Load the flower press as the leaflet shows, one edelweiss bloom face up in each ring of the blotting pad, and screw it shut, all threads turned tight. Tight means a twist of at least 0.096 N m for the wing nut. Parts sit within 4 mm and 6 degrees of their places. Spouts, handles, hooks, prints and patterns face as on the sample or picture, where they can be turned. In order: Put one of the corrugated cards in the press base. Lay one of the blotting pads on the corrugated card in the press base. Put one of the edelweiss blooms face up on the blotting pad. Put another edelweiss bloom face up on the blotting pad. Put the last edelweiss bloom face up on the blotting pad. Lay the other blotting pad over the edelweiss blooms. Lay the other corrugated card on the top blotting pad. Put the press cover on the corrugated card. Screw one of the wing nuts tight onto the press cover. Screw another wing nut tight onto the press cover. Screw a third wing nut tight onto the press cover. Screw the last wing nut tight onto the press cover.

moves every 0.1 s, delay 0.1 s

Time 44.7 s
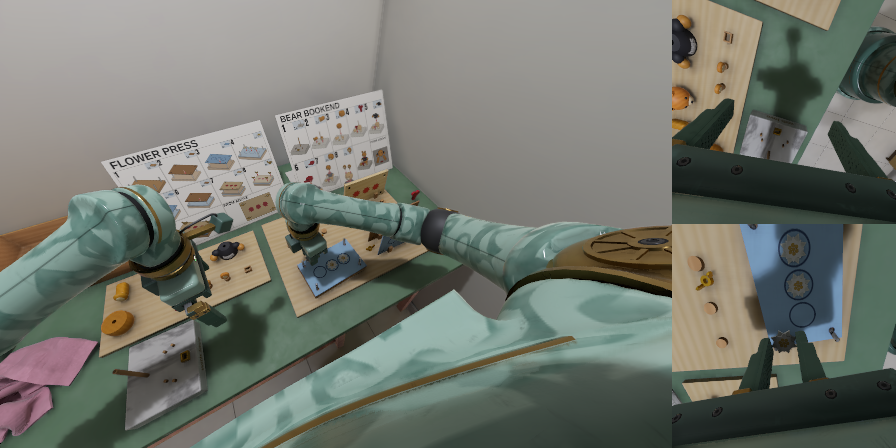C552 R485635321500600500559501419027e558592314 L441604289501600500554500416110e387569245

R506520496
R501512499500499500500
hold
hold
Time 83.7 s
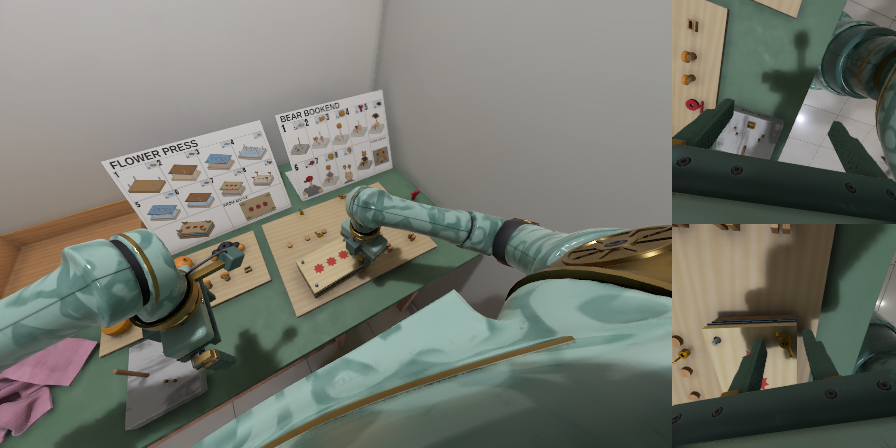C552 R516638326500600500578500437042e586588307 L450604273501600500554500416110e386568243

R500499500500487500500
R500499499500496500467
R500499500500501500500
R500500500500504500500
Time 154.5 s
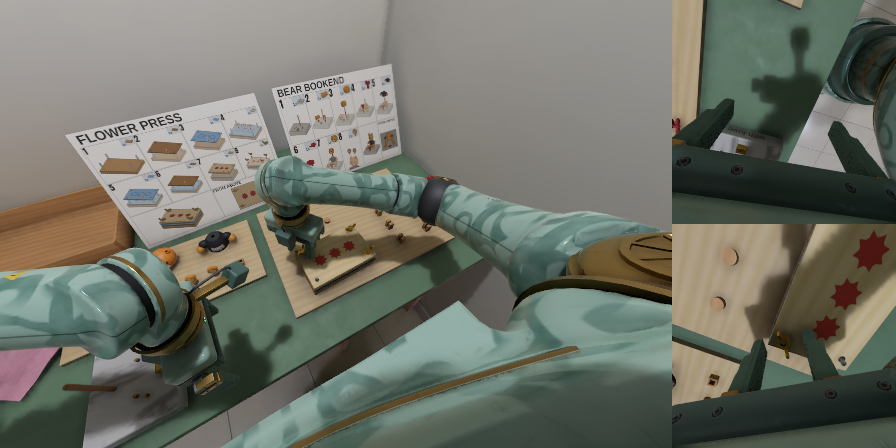C552 R479616318500600500598500478042e549579323 L453604267501600500554500416110e383536249

R500500500500445500500
R500499500500445500500e499503498
R500499499500445500500e500498501
R501500499500445500500e500497502
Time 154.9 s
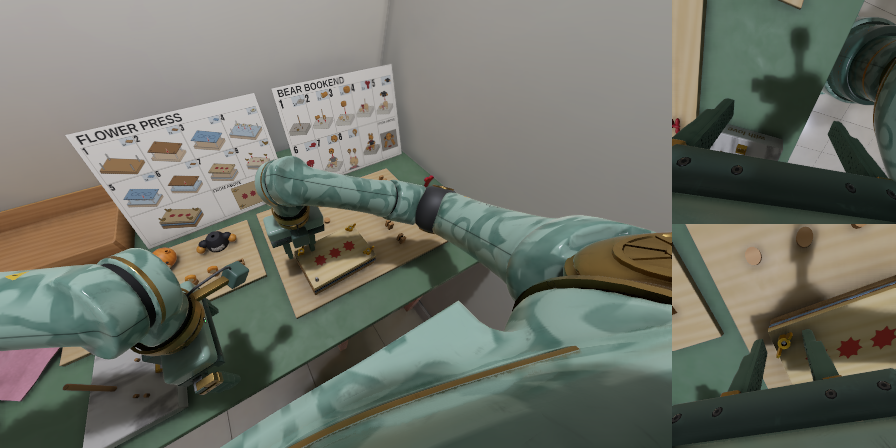C552 R479616318500600500582500558042e549581322 L453604267501600500554499416110e383536249

R501500500500445500500
R500499500500449500500e499502499
R500499499500469500500
R500500499500489500484
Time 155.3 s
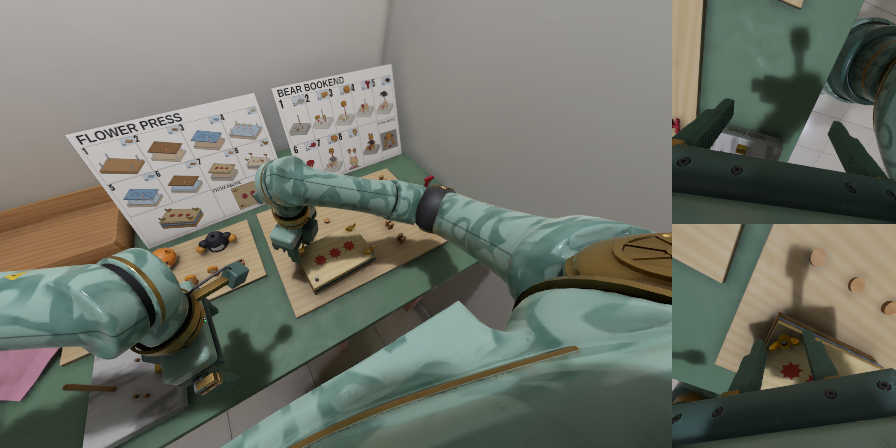C552 R479616318500600500527500596042e549581322 L453604267501600500554499416110e383535249

R500500500500499500500
R500500500500504500500
R500500500500511500500
R500500500501519500500
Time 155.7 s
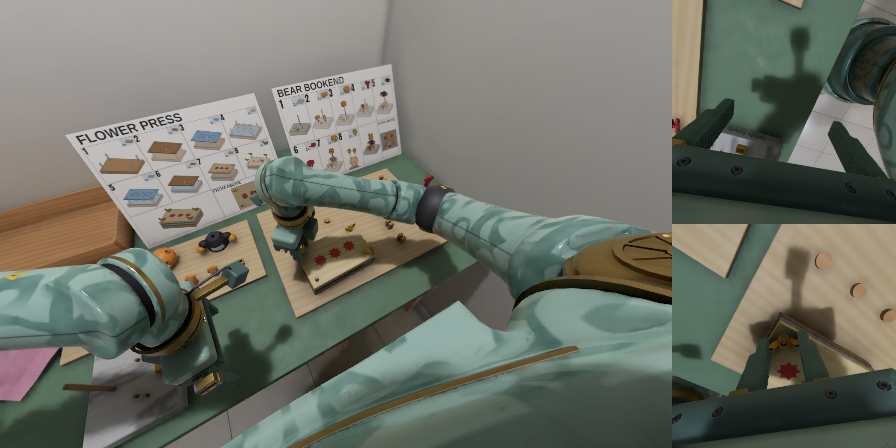C552 R479616318500600500532500595031e549580322 L453604267501600500554499416110e383535249

R500500500501527500500
R500500500500534500490
R500500500500543500500e502491505
R500500500501551500500
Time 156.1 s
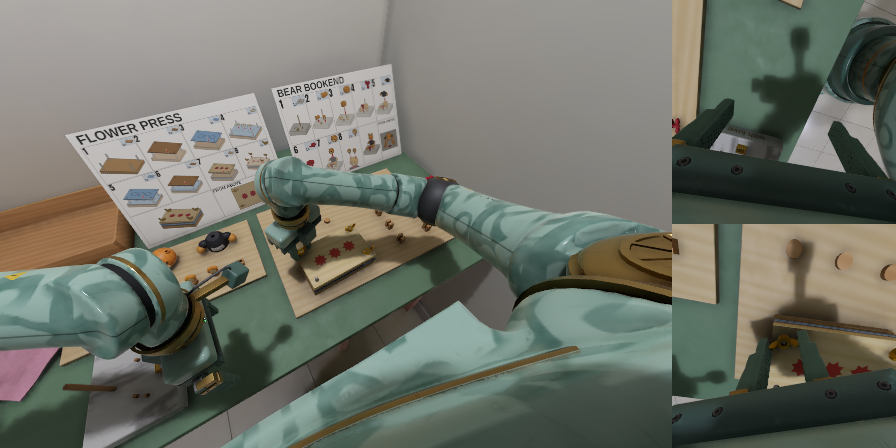C552 R479616318500600500575500566031e549577325 L453604267501600500554500416110e383536249

R500500500501555500500
R500500500501555500500e502490506
R501500500501554500500
R501500501501555500500
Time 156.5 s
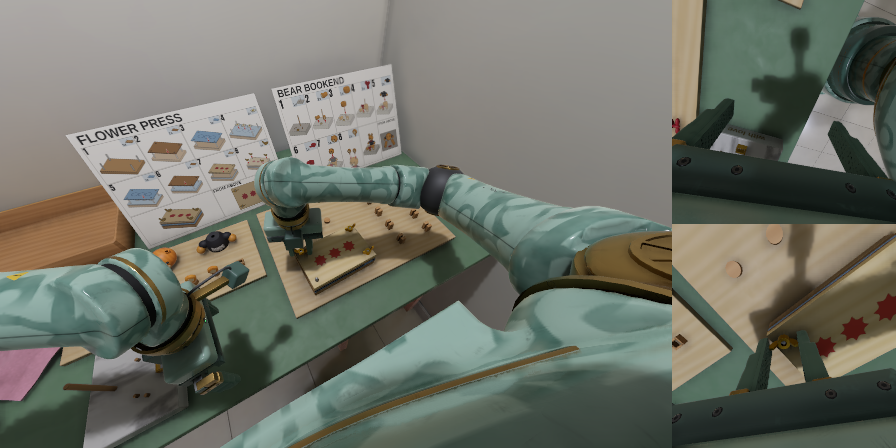C552 R479616318500600500599500489031e550572327 L453604267501600500554499416110e383536249

R501500501501555500500e501490505
R501500500501555500500
R500500500501555500500
R501500500501555500500e500491504
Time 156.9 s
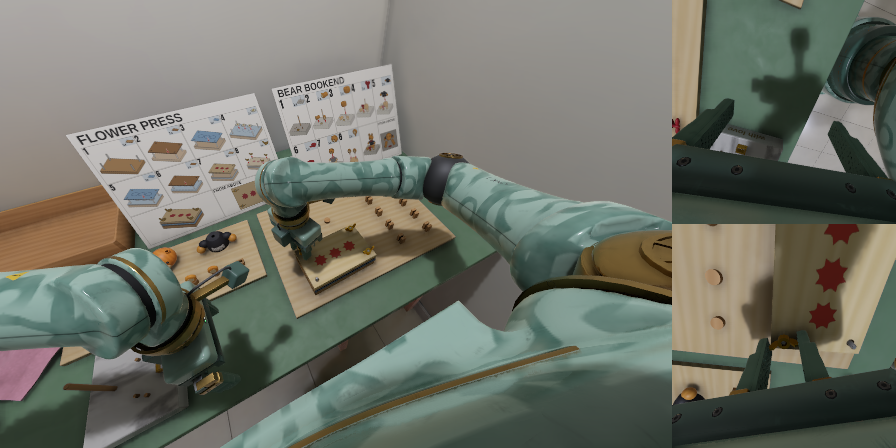C552 R479617318500600500559500419031e550567330 L453604267501600500554499416110e383536249

R501500500501555500500
R501500500501556500500
R501500500501555500500
R501500500501554500500e500492503
